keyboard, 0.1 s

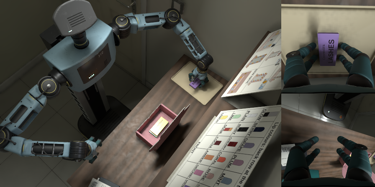R -242 1137 282, 10 96 24, 36 -26 90, 45, tips 19 -31 131, 19 31 131, -19 31 131, -19 -31 131. L 349 1289 762, 0 100 1, -71 0 70, 59, tips 19 38 131, 19 -37 131, -19 -38 131, -19 38 131. Base. Camera 2151, -1 89 46, 100 1 0

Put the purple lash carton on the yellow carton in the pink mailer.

-
